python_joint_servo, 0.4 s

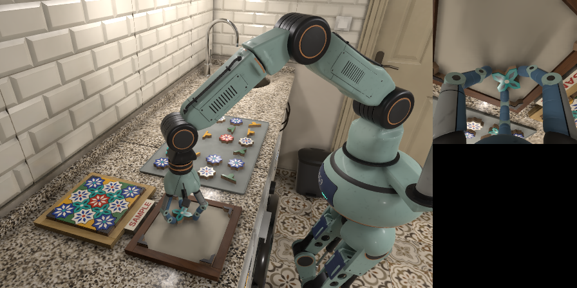R joints -20 48 77 -2 51 39, 561 210 28, -1 0 -100, 95 -30 -1, 52, tips 0 -34 146, 29 17 147, -30 17 146. Torso joints 316. Base. Camera 485 795 596, -1 -86 -51, -100 0 3
arm.servo_j([-0.354, 0.842, 1.349, -0.037, 0.885, 0.681])
arm.gripper.move(0.052)
arm.move_thumb(0.000, -0.034, 0.146)
arm.move_index(0.029, 0.017, 0.147)
arm.move_middle(-0.030, 0.017, 0.146)
torso.move(0.316)
base.move(0.000, 0.000, 0.000)

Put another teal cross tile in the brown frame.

arm.servo_j([-0.353, 0.816, 1.352, -0.037, 0.909, 0.679])
arm.gripper.move(0.061)
arm.move_thumb(0.000, -0.038, 0.146)
arm.move_index(0.034, 0.020, 0.147)
arm.move_middle(-0.034, 0.019, 0.146)
